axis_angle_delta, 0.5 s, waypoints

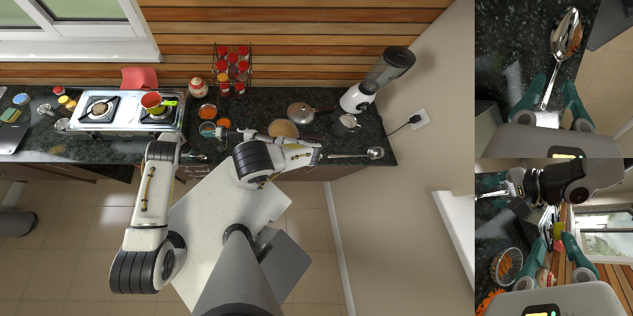R 391 -215 191, 77 62 -16, 2 22 97, 24. L 434 -94 36, -4 -3 -100, -61 79 0, 26. Camera -18 -42 912, 26 -25 -93, -70 -71 0

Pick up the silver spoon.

right position: -0.1 0.0 0.0
left position: 0.1 0.1 -2.6
